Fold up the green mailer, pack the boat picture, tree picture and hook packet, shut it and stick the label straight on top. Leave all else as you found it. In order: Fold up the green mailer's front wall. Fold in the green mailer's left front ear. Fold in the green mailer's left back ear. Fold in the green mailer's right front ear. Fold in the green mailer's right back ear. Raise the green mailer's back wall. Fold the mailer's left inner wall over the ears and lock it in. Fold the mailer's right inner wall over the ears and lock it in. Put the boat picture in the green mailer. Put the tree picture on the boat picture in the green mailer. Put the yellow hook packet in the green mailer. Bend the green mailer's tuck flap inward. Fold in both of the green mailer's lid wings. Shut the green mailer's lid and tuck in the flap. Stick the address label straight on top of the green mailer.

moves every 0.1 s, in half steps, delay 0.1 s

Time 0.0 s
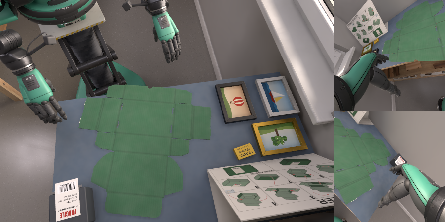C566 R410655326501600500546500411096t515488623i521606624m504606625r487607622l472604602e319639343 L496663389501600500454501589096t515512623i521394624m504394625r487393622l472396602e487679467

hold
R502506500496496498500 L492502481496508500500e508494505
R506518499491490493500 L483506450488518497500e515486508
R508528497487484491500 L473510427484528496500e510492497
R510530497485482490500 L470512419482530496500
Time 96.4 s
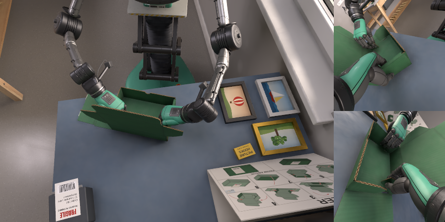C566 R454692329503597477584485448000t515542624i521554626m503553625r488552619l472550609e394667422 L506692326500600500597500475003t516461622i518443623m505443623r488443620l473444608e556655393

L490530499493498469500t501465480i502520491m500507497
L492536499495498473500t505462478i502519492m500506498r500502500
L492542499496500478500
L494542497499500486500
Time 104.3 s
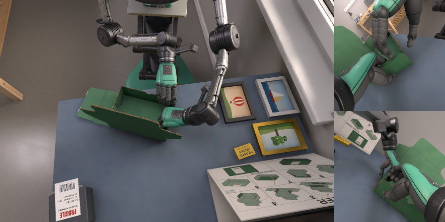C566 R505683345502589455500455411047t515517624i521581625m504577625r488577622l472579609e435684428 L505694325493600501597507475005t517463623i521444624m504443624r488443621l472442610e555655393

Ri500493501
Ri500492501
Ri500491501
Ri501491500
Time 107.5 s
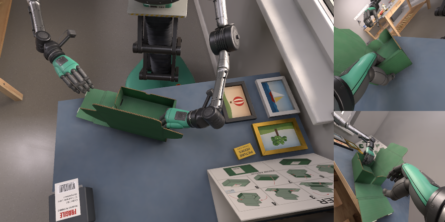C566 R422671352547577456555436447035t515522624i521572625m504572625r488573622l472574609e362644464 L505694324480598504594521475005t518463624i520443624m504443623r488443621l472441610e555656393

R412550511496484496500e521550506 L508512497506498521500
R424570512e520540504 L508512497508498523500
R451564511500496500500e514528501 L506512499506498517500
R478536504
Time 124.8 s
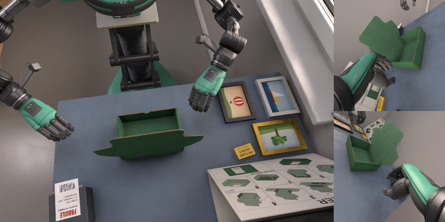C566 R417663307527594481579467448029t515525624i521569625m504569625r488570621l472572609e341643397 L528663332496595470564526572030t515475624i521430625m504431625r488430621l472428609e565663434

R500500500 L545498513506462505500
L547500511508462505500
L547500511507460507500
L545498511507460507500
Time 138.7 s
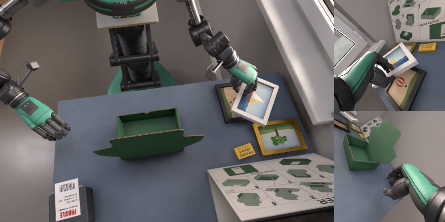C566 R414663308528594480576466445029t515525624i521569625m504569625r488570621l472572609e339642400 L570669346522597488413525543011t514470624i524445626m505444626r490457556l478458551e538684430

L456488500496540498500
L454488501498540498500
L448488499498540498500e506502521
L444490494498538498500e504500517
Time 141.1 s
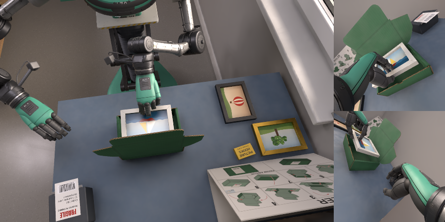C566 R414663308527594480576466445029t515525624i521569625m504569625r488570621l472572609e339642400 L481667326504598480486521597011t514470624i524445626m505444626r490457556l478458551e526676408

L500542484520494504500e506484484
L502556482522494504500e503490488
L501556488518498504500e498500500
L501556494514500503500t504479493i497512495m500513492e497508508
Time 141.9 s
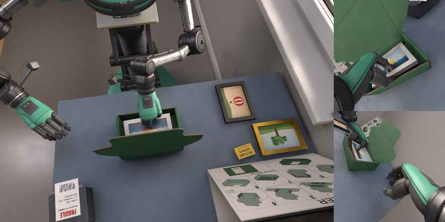C566 R414663308527594480576466445029t515525624i521569625m504569625r488570621l472572609e339642400 L482686323500600501482499598011t515470624i524445626m507445625r490457556l478458551e527674406

L500528496520502504500t502484496i498509497m498509496e504482484
L500524498514500501500t500494498i500502499m499502499e499490490
L500514500510500501500t500499500i500498501m500498501
L500508500506500501500t500499499i500497500m501497500
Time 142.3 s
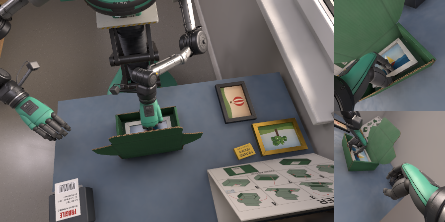C566 R414663308527594480576466445029t515525624i521569625m504569625r488570621l472572609e339642400 L482691322498599514482486597012t515473625i524446626m506446624r490457556l478458551e527671403

L500502500504500500500t500502500i500497500m501496500
L500502500504500500500t500505500i500490499m500491500r500501502l500501501
L500500500504500502500t500503501r500502506l501502505e507492495
L500500500i500494500r500501504l500502504e513488491
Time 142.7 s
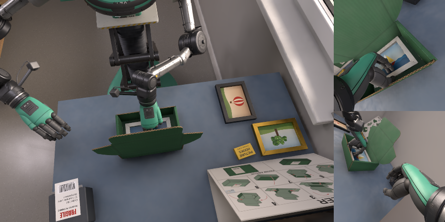C566 R414663308527594480576466445029t515525624i521569625m504569625r488570621l472572609e339642400 L482693322497598518483482597016t515472624i524441626m507441625r490457556l478458551e526670402

L500498500504500500500t500501500r500503504l501502506e513486491
L500488500506500501500t500499500r500502504
L500472496t500497500l501500504
L501450494492500499500l500500502
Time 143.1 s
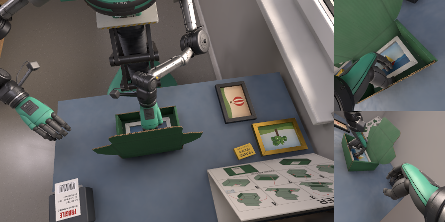C566 R414663308528594480576466445029t515525624i521569625m504569625r488570621l472572609e339642400 L482692322496598521483478596024t515474624i524435626m507435625r490461563l479461558e528668400

L501434492480500496500r500499501
L503428490468500495500r500499501
L503434492465500492500r500499501
L503440494463498492500
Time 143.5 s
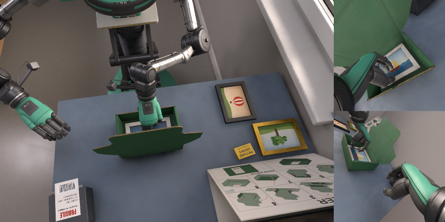C566 R414663308528594480576466445029t515525624i521569625m504569625r488570621l472572609e339642400 L482680320498599510482490598021t515471625i524435626m507435625r490460565l478461559e529665399

L501446494464498494500r500500501
L500466496476500496500
hold
hold
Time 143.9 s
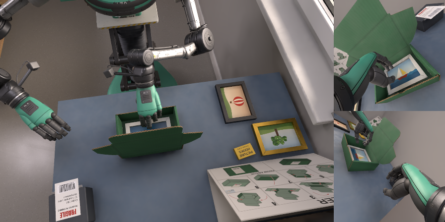C566 R414663308528594480576466445029t515525624i521569625m504569625r488570621l472572609e339642400 L482671318502599488482512598021t515471625i524435626m507435625r490460566l478461560e533665400

hold
L536492520501500492500
L572486540501500486500e556492526
L595484552504498482500e571490535
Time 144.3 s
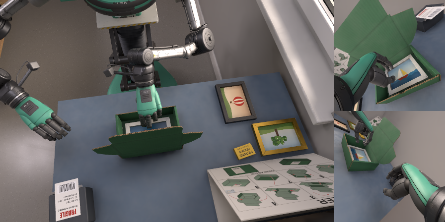C566 R414663308528594480576466445029t515525624i521569625m504569625r488570621l472572609e339642400 L484670319504599487483514598021t515471625i524435626m507435625r490460566l478461560e534665401

L595486552504498482500e568488539
L598490546504498484500
L601494536
L606498525502498498500
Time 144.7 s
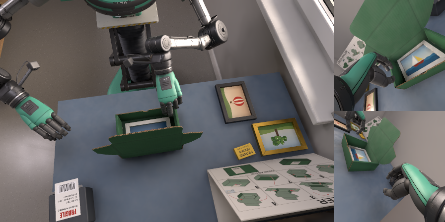C566 R414663308528594480576466445029t515525624i521569625m504569625r488570621l472572609e339642400 L504667329516598488483515597021t515471625i524435626m507435625r490460566l478461560e548664409

L609500517500496502500
L611502513500496504500
L611502513499496506500e559476572
L611504511499498506500
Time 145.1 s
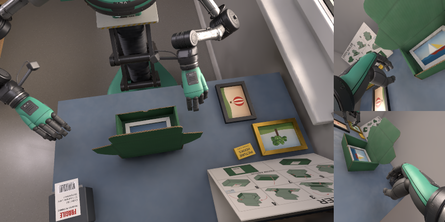C566 R414663308528594480576466445029t515525624i521569625m504569625r488570621l472572609e339642400 L522667333516598489481514597021t515471625i524435626m507435625r490460566l478461560e561662422

L612506507497498506500t500502500i500498500m500498501
L610510501t500506500i500494500m500494501
L609514495498500504500
L608518489496502504500
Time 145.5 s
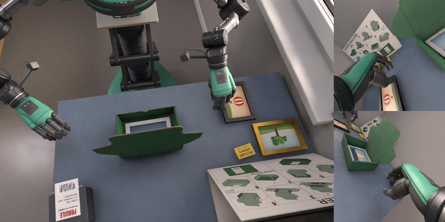C566 R414663308528594480576466445029t515525624i521569625m504569625r488570621l472572609e339642400 L547668334511599488479514597026t515473625i524433626m507433626r490460566l478461560e570656436

L608520487496502504500
L608520485496504504500
L606520485496504504500
L606522483494504503500
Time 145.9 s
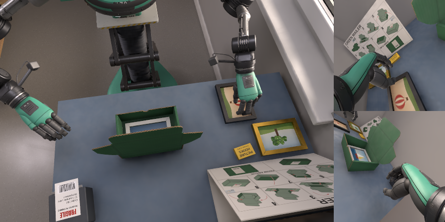C566 R414663308528594480576466445029t515525624i521569625m504569625r488570621l472572609e339642400 L568672332508599486481516597033t515477625i524429626m507429626r490460566l478461560e574653443

L606522485
L606522485496502502500
L606522483496504504500
L604524482494504503500
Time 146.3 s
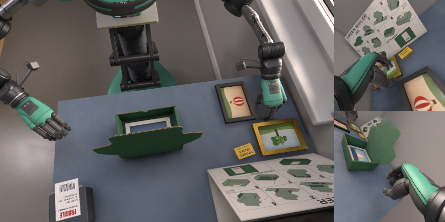C566 R414663308528594480576466445029t515525624i521569625m504569625r488570621l472572609e339642400 L590676328506598483483518597033t515477625i524429626m507429626r490460566l478461560e574652442

L598520484
L563512490496502500500
L524504496
L502500500500500500500
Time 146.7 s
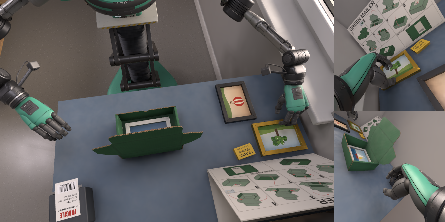C566 R414663308527594480576466445029t515525624i521569625m504569625r488570621l472572609e339642400 L608680325503598480485520597033t515477625i524429626m507429626r490460566l478461560e572652435

hold
hold
L504538500
L508576503
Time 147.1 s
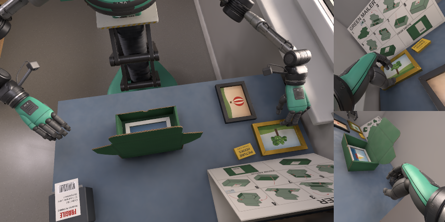C566 R414663308527594480576466445029t515525624i521569625m504569625r488570621l472572609e339642400 L609680325503598480485520597033t515477625i524429626m507429626r490460566l478461560e572652434

L508588503
L504568502t500495500i500504500m500504500
L500538500t500493500i500506500m500506500
L498516502t500493500i500506500m500506500
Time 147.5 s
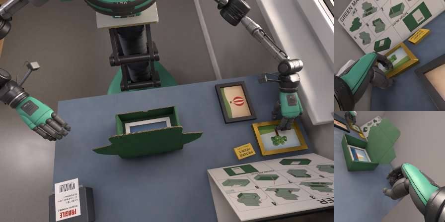C566 R414663308527594480576466445029t515525624i521569625m504569625r488570621l472572609e339642400 L610694325503598480485520597031t515476625i524430626m507430626r490460566l478461560e570656434

Lt500495500i500507500m500506500
Lt500495500i500507500m500507500
Lt500495500i500507500
L500514502t500499499i500507499m500506499
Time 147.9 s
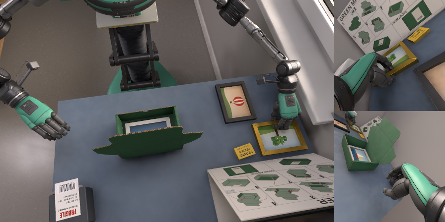C566 R414663308528594480576466445029t515525624i521569625m504569625r488570621l472572609e339642400 L610694325503598479485522596018t515470625i524438626m507436626r490460566l478461560e569657434

Li500508499m499507499
Li500503499m499508499
Lm500506499
Lt500499500m500506500
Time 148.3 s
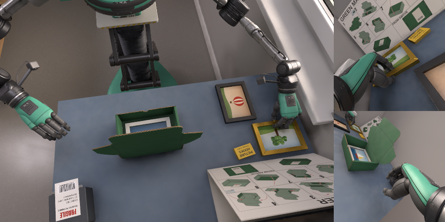C566 R414663308528594480576466445029t515525624i521569625m504569625r488570621l472572609e339642400 L610694325503598478485522596014t515471625i525442626m506441626r490460566l478461560e569657434

hold
Lt500498500m500501500
Lt500489497i498505498m499504497r500500499l501500499
Lt501482495i498509497m499508496r500500497l501500497
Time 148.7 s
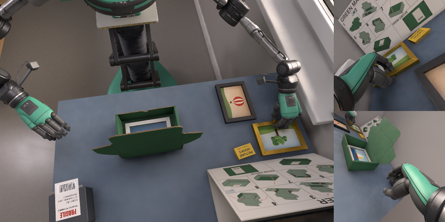C566 R414663308528594480576466445029t515525624i521569625m504569625r488570621l472572609e339642400 L610694324504597478485522596015t515472625i524443626m507443626r490460566l478461560e569657434

Lt502477492i497512496m499511495
Lr500500497l501500497
Lm500511495r500500497l501499497
L500504504502500500500r500500497
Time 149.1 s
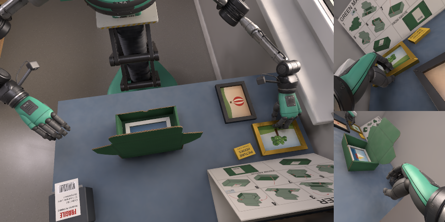C566 R414663308528594480576466445029t515525624i521569625m504569625r488570621l472572609e339642400 L610694325503598478485522596011t515469624i524443626m506443625r490460563l479461557e569657434

L500486504498500500500r500500497l500500498
L496468504494500499500i498513495r500500497l500500498
L487452505492500497500
L473446509
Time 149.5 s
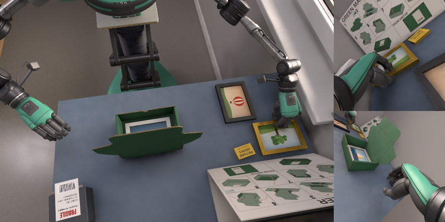C566 R414663308527594480576466445029t515525624i521569625m504569625r488570621l472572609e339642400 L610692325503597477485524596011t515469624i524443626m507443625r490460559l479460554e570656436

L462444514500500500500r500499498l500499499
L458438516504500502500e519472528
L456430518508500503500
L466440515508500501500r499499499l500499499
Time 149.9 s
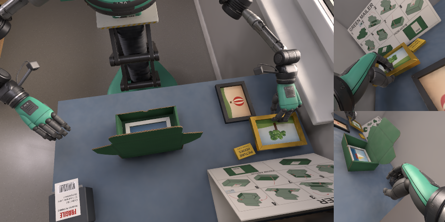C566 R414663308528594480576466445029t515525624i521569625m504569625r488570621l472572609e339642400 L603682327504597476485524596011t515469624i524443626m507442625r491460557l479459552e573653442

L481466508
hold
Li497512495r500498499
hold
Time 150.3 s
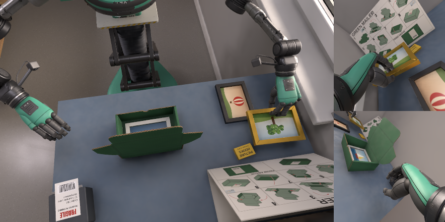C566 R414663308528594480576466445029t515525624i521569625m504569625r488570621l472572609e339641400 L598674330504598480485521597011t515469624i524443626m508442625r490459556l478459551e575650443

L494496503
L461488512498500502500
L423482524494500499500
L398478530492500499500
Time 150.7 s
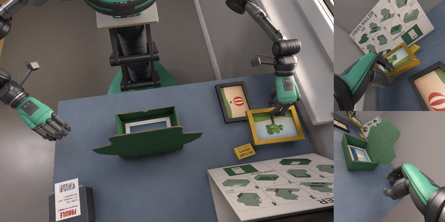C566 R414663308527594480576466445029t515525624i521569625m504569625r488570621l472572609e339641400 L596674330503598480485521597011t515469624i524443626m507443625r490457556l478458551e575649445

L394476531494500499500
L394476529494500499500
L396478530494500499500
L397480526494500499500
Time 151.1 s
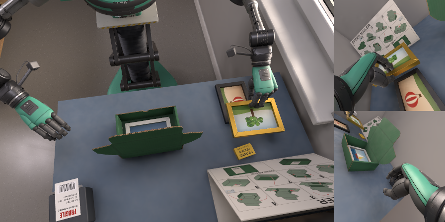C566 R414663308528594480576466445029t515525624i521569625m504569625r488570621l472572609e339641400 L575670336504597475485525596011t515469624i524443626m507443625r490457556l478458551e577647454

L395480521t504480493m498512494
L392484513496498502500
L391488507
L390494497498500500500
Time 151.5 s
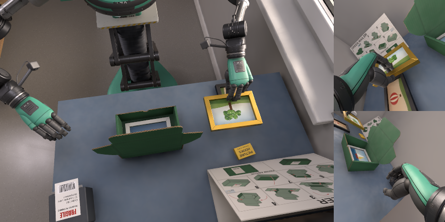C566 R414663308527594480576466445029t515525624i521569625m504569625r488570621l472572609e339641400 L554667340505596472484528595011t515469624i524443626m507443625r490457556l478458551e575650455

L390496491
L389498487
L389498487500502502500
L389498485
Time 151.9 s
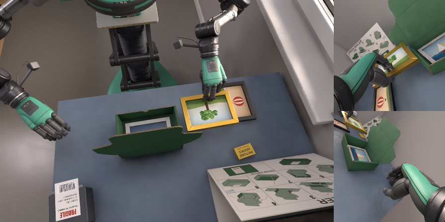C566 R414663308527594480576466445029t515525624i521569625m504569625r488570621l472572609e339641400 L533666339505596471484529594011t516469624i524443626m507443625r490457556l478458551e571658443

L391498483502500502500
L392500479504498500500
L392502475506498501500
L392504471506498503500
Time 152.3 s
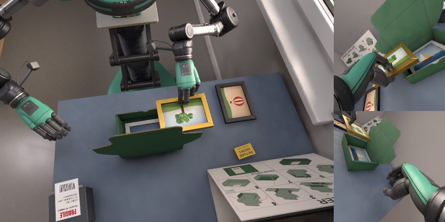C566 R414663308527594480576466445029t515525624i521569625m504569625r488570621l472572609e339641400 L511666336505596473483528595011t516469624i524443626m507443625r490457556l478458551e559667426

L393504469508498503500t502479493
L393504469508498503500
L400502472506498501500
L435500483
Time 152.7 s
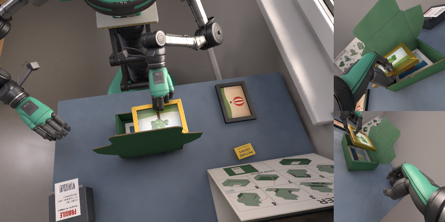C566 R414663308527594480576466445029t515525624i521569625m504569625r488570621l472572609e339641400 L490667330504597478482522596011t515469624i524443626m507443625r490457556l478458551e542669410

L474500495500500500500
hold
hold
hold
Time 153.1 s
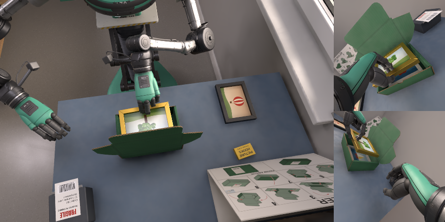C566 R414663308528594480576466445029t515525624i521569625m504569625r488570621l472572609e339641400 L481668328504598480481521596011t515469624i524443626m507443625r490457556l478458551e535669405

L501520490510504503500
L504542482520508504500
L504556480526508505500
L503556486526504505500
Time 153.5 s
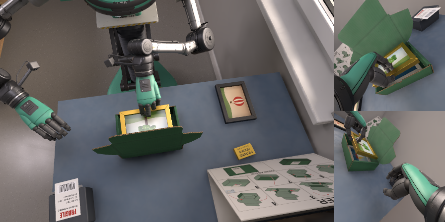C566 R414663308528594480576466445029t515525624i521569625m504569625r488570621l472572609e339641400 L482672326502599486483514598011t515469624i524443626m507443625r490457556l478458551e534669405

L501550490526500505500
L501542494524500504500
L499534494522500504500
L500532496520500504500t501484495i498509497m499508496
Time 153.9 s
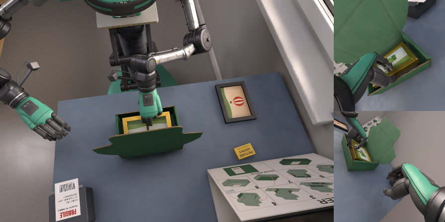C566 R414663308527594480576466445029t515525624i521569625m504569625r488570621l472572609e339641400 L482682324499600504484496599011t515469624i524444626m506443625r490457556l478458551e531670404

L500526496516500502500t500494498i500502499m500502499
L500518498512500501500t500499500i500498501m500498501
L500510500508500501500t500500499i500498500m500498500
Lt500502500i500498500m500498500
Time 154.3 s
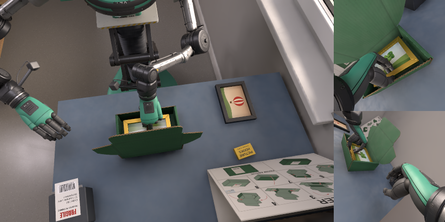C566 R414663308527594480576466445029t515525624i521569625m504569625r488570621l472572609e339641400 L482688324498599516484484598013t515470624i524443626m506443625r490457556l478458551e529669402

L500502502502500500500t500504500i500497500m500497500
L500502502504500500500t500507500i500495500m500495500
Lt500508500
L500500500504500500500t500508501
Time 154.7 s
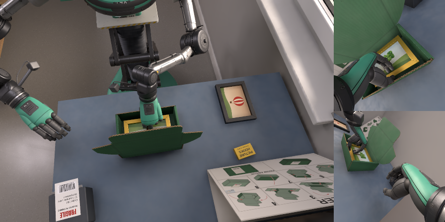C566 R414663308527594480576466445029t515525624i521569625m504569625r488570621l472572609e339641400 L482688324497598519484481597016t516471624i524440626m506440625r490457556l478458551e528669402

L500488500506500501500
L500474498t499505501e500484484
L501452494492500499500e507482487
L503438492480500498500t500501500
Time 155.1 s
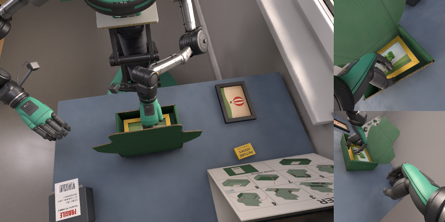C566 R414663308527594480576466445029t515525624i521569625m504569625r488570621l472572609e339642400 L482687324497598522484478596024t515477624i524437626m506437625r490457556l478458551e527667400

L503436492468500495500t500495500i500497500m500498500r500502504l500500503
L503448492464500494500t500493500i500498500r500501504l500501503
L503460492460500494500r500502507l501502506
L503466492464500494500l500501503
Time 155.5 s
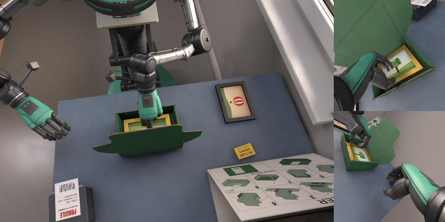C566 R414663308528594480576466445029t515525624i521569625m504569625r488570621l472572609e339641400 L483675322500600504484496599024t515475625i524435626m506436625r490459559l478459553e531666400

L502480496476500496500t500498500r500500504l500500503
L500492500t500499500r500500502l500500502
Lr500500502
hold
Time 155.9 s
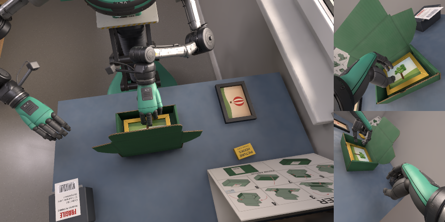C566 R414663308528594480576466445029t515525624i521569625m504569625r488570621l472572609e339642400 L483670320502599486485514598021t515471625i524435626m506435625r490459564l478460557e534667402

Lr500500502l500500501
L519496510500500496500r500500501
L551488529501498488500
L580484544502496482500l501501501
L591484550504496482500
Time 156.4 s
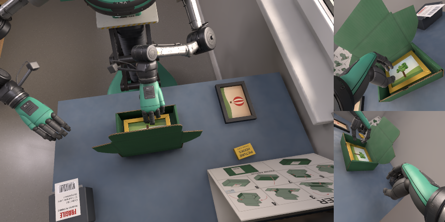C566 R414663308528594480576466445029t515525624i521569625m504569625r488570621l472572609e339642400 L487670322505599487485514598021t515471625i524435626m506435625r490460566l478460559e536667403

L594488546504496484500e567488537
L597490538503496488500
L600494528
L604498521
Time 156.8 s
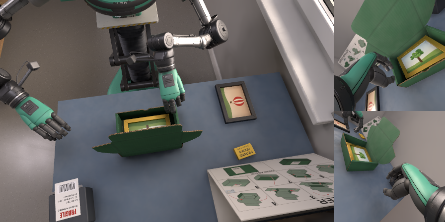C566 R414663308528594480576466445029t515525624i521569625m504569625r488570621l472572609e339642400 L506667331516598488483514598021t515471625i524435626m506435625r490460566l479461560e549665411

L607502515500498502500
L607502513499496506500
L604502509499496506500e552478566
L600504504499496506500
